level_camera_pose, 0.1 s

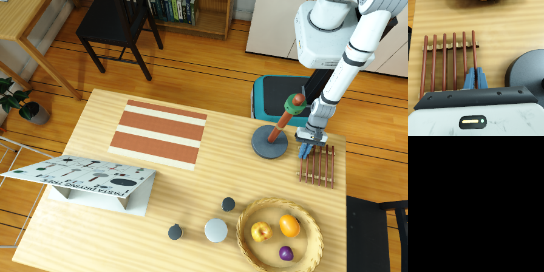R 406 946 294, -13 80 -58, -97 0 23, 7. Base. Camera 1719, -2 93 38, 100 2 0
R602736323487580442403500523007 B500500500

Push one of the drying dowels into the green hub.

R602736323487580442403500523000
